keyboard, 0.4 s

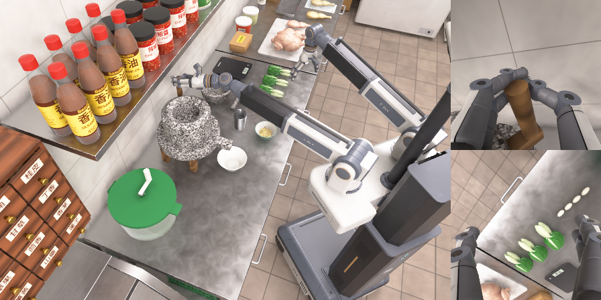R 420 1118 1389, 0 100 0, -92 0 -40, 126, tips 0 -75 146, 12 74 147, -12 74 147. L -226 1003 1199, -97 12 21, 24 23 94, 0, tips 0 0 140, 12 -5 145, -12 -5 146. Camera 1349, 1 79 62, 100 -1 0

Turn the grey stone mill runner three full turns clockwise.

R> d1 w1 L> d89 s20 q4 thumb 0 -6 -3 index 0 5 -2 middle 0 5 -2
